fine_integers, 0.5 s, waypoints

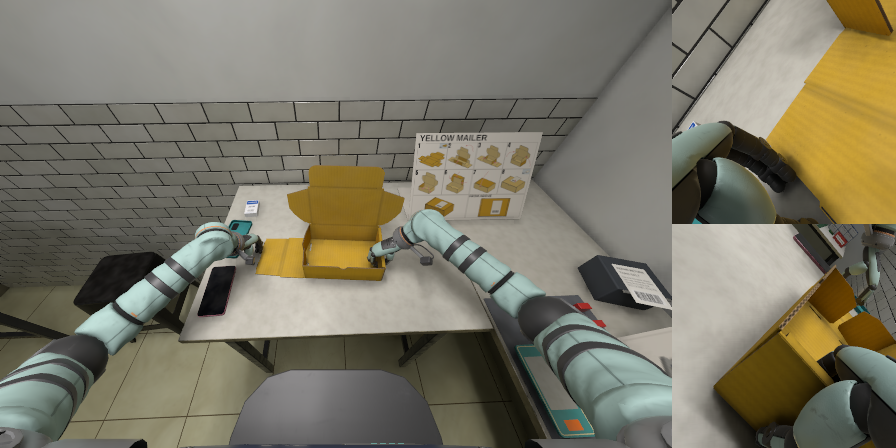R 460 -130 865, 1 0 -100, 4 100 0, 3, tips 13 29 104, 18 44 104, 7 45 104. L 489 256 864, -7 2 -100, -98 20 7, 33, tips 13 -17 104, 17 -61 105, 3 -63 105. Base. Head 0 46. Camera 91 2 1465, 67 0 -75, 0 -100 0
45963,-13024,86527,665,31338,-32,268,1316,2910,10396,1821,4416,10424,739,4459,10435,48902,25639,86413,19615,-23987,-845,3269,1269,-1671,10422,1693,-6145,10502,342,-6255,10535,0,0,0,2,8014

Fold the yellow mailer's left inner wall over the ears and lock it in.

45894,-13144,85269,607,31390,-64,0,1764,6307,8567,1560,2380,9283,401,3279,9872,48892,25386,86377,19661,-23381,919,3297,1251,-1715,10419,1854,-6251,10465,339,-6264,10532,4,-9,-2,7,8010
